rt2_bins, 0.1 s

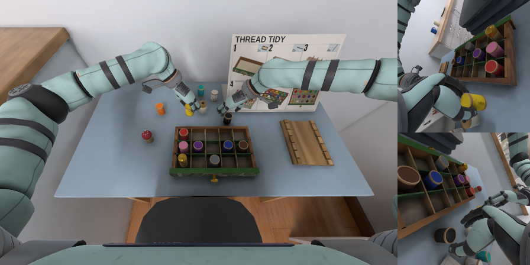R 500 -124 81, 25 -2 -97, -24 97 -8, 47, tips 12 10 104, 17 69 106, 3 69 105. L 504 36 107, 26 -7 -96, 56 82 9, 29, tips 13 -17 105, 18 -58 106, 3 -57 106. Base. Head 0 52. Camera 134 -1 532, 51 0 -86, 0 -100 0

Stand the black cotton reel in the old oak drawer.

0 128 128 128 128 128 128 106 128 128 128 128 128 128 128 128 128 115 115 128 128 129 121 210 128 128 128 128 128 128 128 128 128 128 128 128 128 128
